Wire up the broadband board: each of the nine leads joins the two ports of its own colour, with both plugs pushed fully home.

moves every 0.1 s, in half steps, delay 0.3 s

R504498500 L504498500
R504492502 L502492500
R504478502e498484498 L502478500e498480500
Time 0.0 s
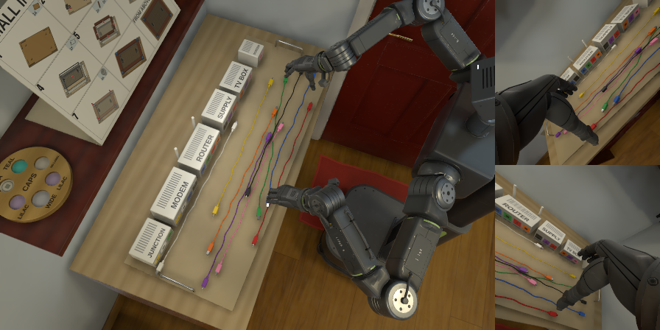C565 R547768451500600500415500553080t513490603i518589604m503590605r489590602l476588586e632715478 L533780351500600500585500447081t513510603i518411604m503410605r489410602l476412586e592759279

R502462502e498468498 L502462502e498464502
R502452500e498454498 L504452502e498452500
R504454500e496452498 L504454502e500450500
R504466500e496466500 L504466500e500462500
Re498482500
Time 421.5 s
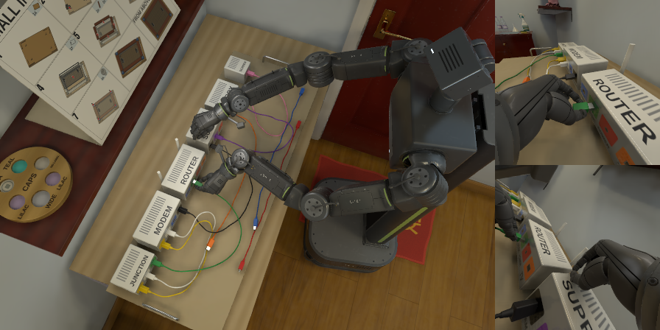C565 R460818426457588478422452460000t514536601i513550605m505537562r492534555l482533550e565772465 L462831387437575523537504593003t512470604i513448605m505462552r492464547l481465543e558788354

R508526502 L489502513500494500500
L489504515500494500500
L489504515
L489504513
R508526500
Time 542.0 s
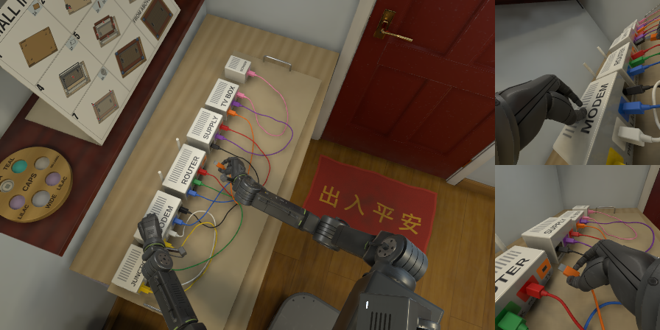C565 R482829402435570528539500592005t514526605i513552605m506537555r492535549l482534545e569806333 L429818348487588546526548416000t515469602i513450605m505463562r492467556l482467550e477774248

Lt494534502
hold
Rt499504499m500500501r500500501l500500501 Lt494533502
Lt493532502
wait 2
Lt493531503
hold
Lt492530502
hold
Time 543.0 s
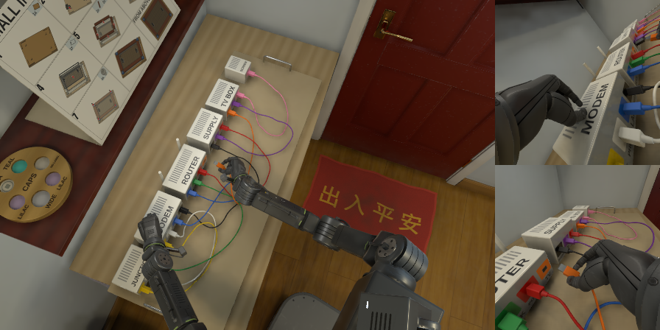C565 R482829402435570528539500592005t513526605i513552605m506537556r492535550l482534546e568806333 L429818348487588546526548416000t514469603i513450605m505463562r492467556l482467550e477774248

hold
Lt491531501
hold
hold
Lt491532501
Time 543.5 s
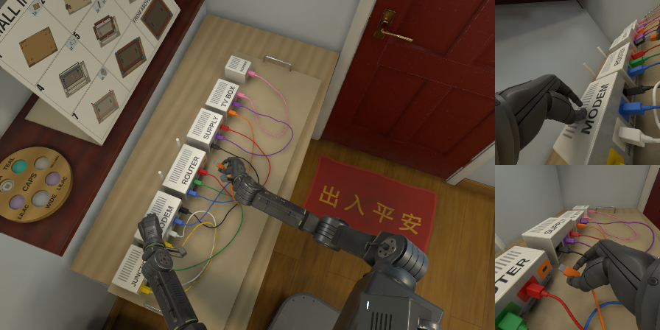C565 R482829402435570528539500592005t513526605i513552605m506537556r492535550l482534546e568806333 L429818348487588546526548416000t514469603i513450605m505463562r492467556l482467550e477774248

hold
Lt491532501
hold
hold
Lt491532502
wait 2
Lt491531502
hold
Lt491530502
hold
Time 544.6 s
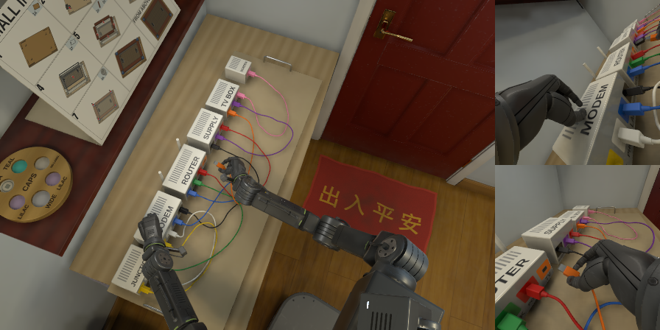C565 R482829402435570528539500592005t513526605i513552605m506537556r492535550l482534546e568806333 L429818348487588546526548416000t513469603i513450605m505463562r492467556l482467550e477774248

hold
Lt491530502
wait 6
Lt492531501
hold
Lt492532501
hold
hold
hold
Lt492532502
hold
hold
hold
hold
Lt493532501
hold
hold
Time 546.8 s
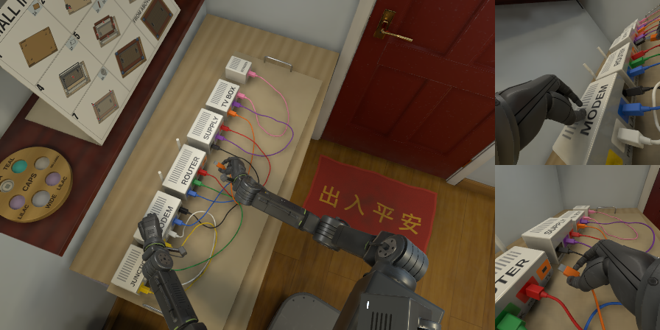C565 R482829402435570528539500592005t513526605i513552605m506537556r492535550l482534546e568806333 L429818348487588546526548416000t513469603i513450605m505463562r492467556l482467550e477774248

hold
hold
Lt493533502
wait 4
Lt494533500
Lt494532500
Lt494531500
Lt494530501
hold
hold
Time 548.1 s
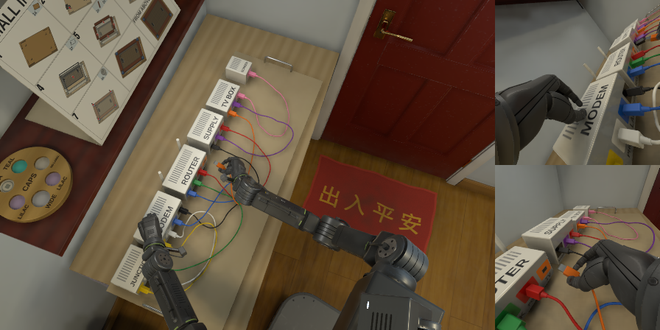C565 R482829402435570528539500592005t513526605i513552605m506537556r492535550l482534546e568806333 L429818348487588546526548416000t513469603i513450605m505463562r492467556l482467550e477774248

hold
hold
hold
hold
Lt494531503
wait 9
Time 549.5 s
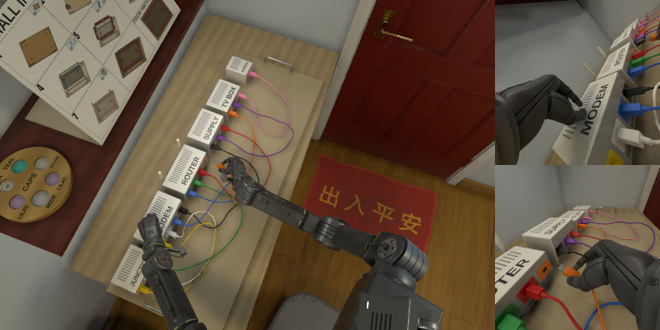C565 R482829402435570528539500592005t513526605i513552605m506537556r492535550l482534546e568806333 L429818348487588546526548416000t513469603i513450605m505463562r492467556l482467550e477774248

Lt494532502
hold
Lt494532501
hold
Lt494533500
Lt494532501
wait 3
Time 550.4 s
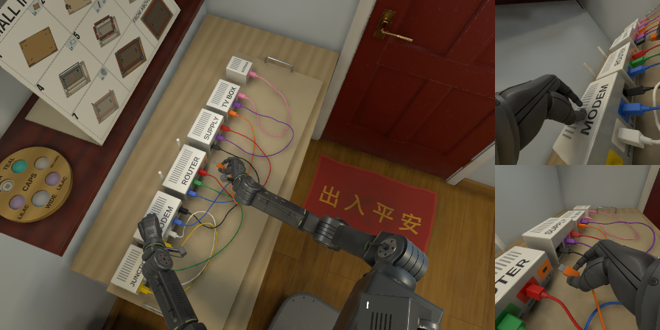C565 R482829402435570528539500592005t513526605i513552605m506537556r492535550l482534546e568806333 L429818348487588546526548416000t513469603i513450605m505463562r492467556l482467550e477774248

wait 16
Lt493532502
hold
Lt493531502
hold
hold
hold
hold
hold
hold
hold
R498516500 Lt494532502
R496530500498500498500
R496540500
R494542500e498496506
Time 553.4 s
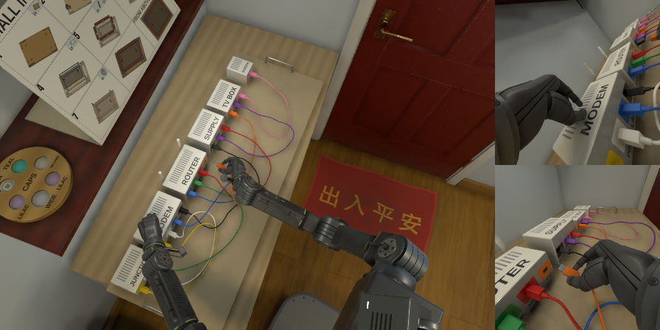C565 R482829402435570528539500592005t513526605i513552605m506537556r492535550l482534546e568806333 L429818348487588546526548416000t513469603i513450605m505463562r492467556l482467550e477774248

R494536502e503494512 Lt494532500
R496530502e503494514
R496522502500500500500e501496510 Lt494531500
R498516500t499505499i501494499 Lt494529501
Rt500505499
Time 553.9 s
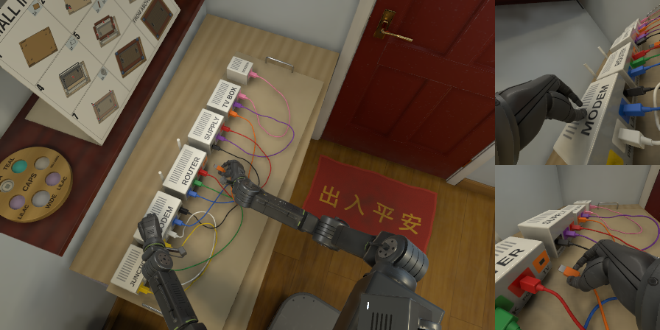C565 R482836402435571528539500592005t513526604i513552605m506537556r492535550l482534546e568805334 L429818348487588546526548416000t513469604i513450605m505463562r492467556l482467550e477773248

Rt499506498i501494498m500500499r500500499l500500499
Rt499507498i501493498r500500498
Rt498508498i501491497m500500498l500501498 Lt494530503
Rt498509498i501490497m500500498r500501498
Rt498510497i502489496 Lt494531503
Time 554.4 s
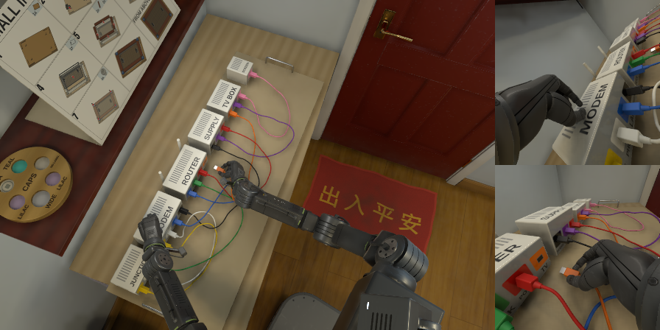C565 R482838402435570528539500592003t515528604i513551605m506537556r492535550l482534545e568805335 L429818348486588546526548416000t513469602i513450605m505463562r492467556l482467550e477774248

Rl500500499
Rm500501499
Rt499510497
Lt495532502
hold
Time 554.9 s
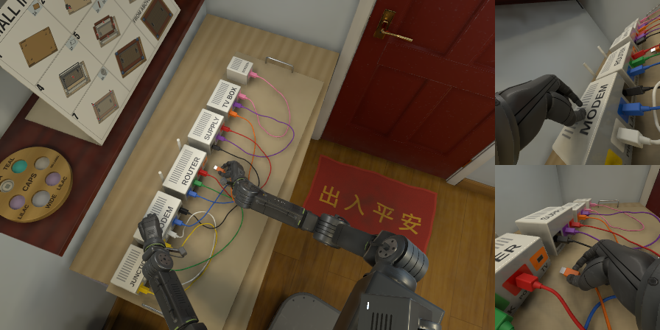C565 R482838402435570528539500592002t515529604i514550605m506537554r492536548l482535543e568805335 L429818348486588546526548416000t513469603i513450605m505463562r492467556l482467550e477774248

hold
hold
hold
hold
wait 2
Lt496531502
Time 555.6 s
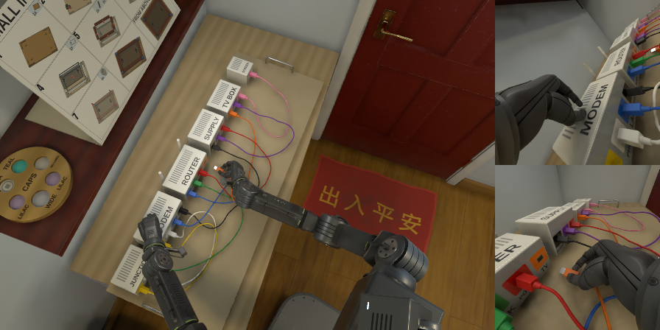C565 R482838402435570528539500592001t516530604i514549604m506538553r492536548l481535543e568805335 L429818348486588546526548416000t513469603i513450605m505463562r492467556l482467550e477774248

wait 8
Lt496530502
hold
hold
Lt496530503
Lt496529503
hold
hold
hold
hold
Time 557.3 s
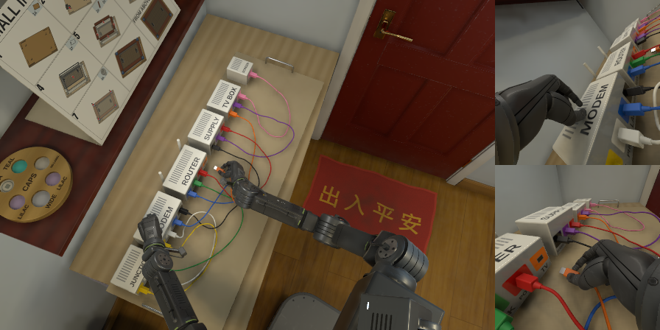C565 R482838402435570528539500592001t516530604i514549604m506538553r492536548l481535543e568805335 L429818348486588546526548416000t513469603i513450605m505463562r492467556l482467550e477774248

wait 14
Lt495529502
hold
hold
hold
hold
hold
hold
hold
Lt496528503
hold
hold
hold
hold
hold
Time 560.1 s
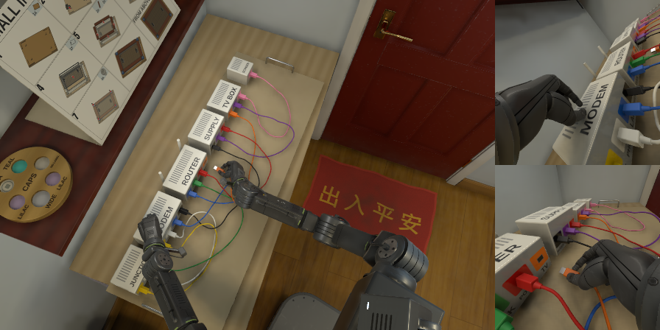C565 R482838402435570528539500592001t516530604i514549604m506538553r492536548l481535543e568805335 L429818348486588546526548416000t513469603i513450605m505463562r492467556l482467550e477774248

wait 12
R498502502500500500500
hold
hold
R498504500
R498502500 Lt495528503
hold
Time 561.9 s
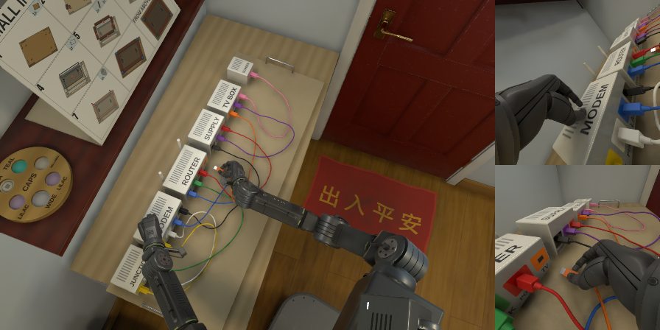C565 R482838402434570528539500592000t516531604i514548604m506538553r492536548l481535543e568805335 L429818348487588546526548416000t514469603i513450605m505463562r492467556l482467550e477774248

hold
hold
hold
R498506500t499505499i500495499
R498510500500504498500t500501500i500499500 Lt495529502
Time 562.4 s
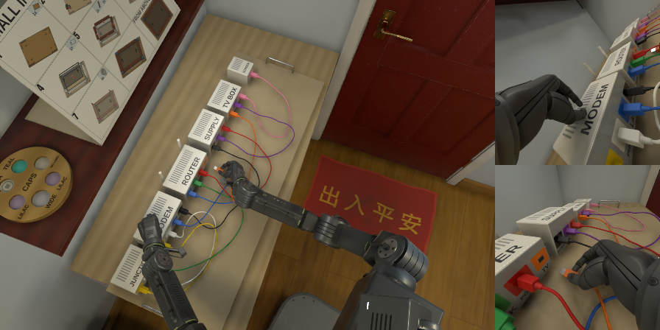C565 R482838402435570528539500592000t515531604i514548604m506538553r492536548l481535543e568805335 L429818348487588546526548416000t514469604i513450605m505463562r492467556l482467550e477774248

R498512500500516496500t500499500i500501500e480492499
R498512500500528498500t499498500i500501500e468486500 Lt495530502
R496514500500528498500t498497500i500502500e470486500 Lt495530502
R496516500t497496500
R496518500t496494500i500503499 Lt495531502
R496518502t493497502i499499501m499498510r500498508l501498507
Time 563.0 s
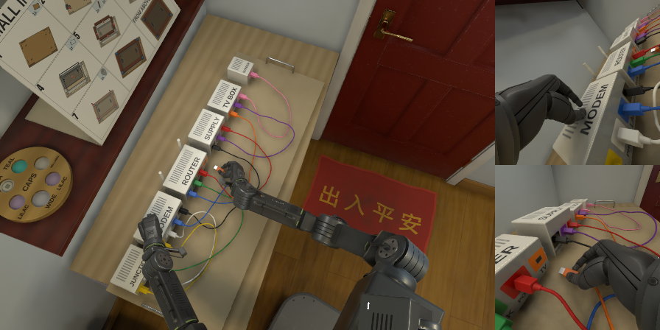C565 R482838402438571534548500588001t518531603i514551605m506538553r492536548l481535543e565803335 L429818348486588546526548416000t513468603i513450605m505463562r492467556l482467550e477774248

Lt496532502
Lt496532501
Rt493502501i500499500 Lt496533501
Rt493502499i501494498m500501500
Rt494506498i502490497m500500498r500500498l500500499 Lt496534502
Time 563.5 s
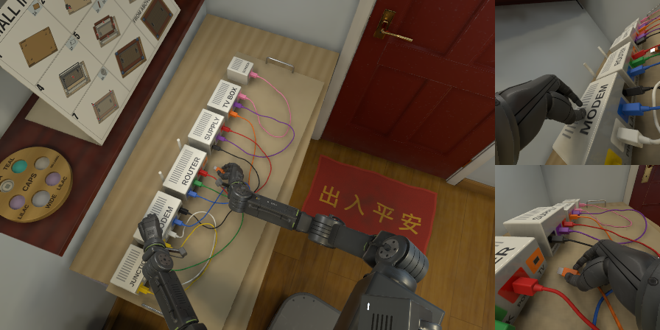C565 R482839402439570537552500585003t520528604i513552606m505536562r492534554l482533549e564803335 L429818348486588546526548416000t513468603i513450605m505463562r492467556l482467550e477774248

Rt496507497m500500497l500500498
Rt499510497i501491497r500500497
Rt499511497i501490497m500500497l501500498 Lt496533502
Rt499512496i501489496r500500498l501500498
hold
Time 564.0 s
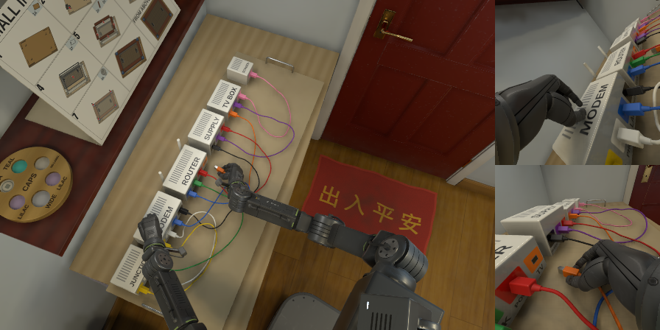C565 R482840403440571537553500585003t515526604i514548605m505536560r492534554l482533548e564803335 L429818348486588546526548416000t513469602i513450605m505463562r492467556l482467550e477774248

Rt499513496m500500497r500500498l500500498 Lt496532503
Lt496531503
Rr500500498l500500498 Lt496530503
Rm500500498r500500498l500501498
hold
hold
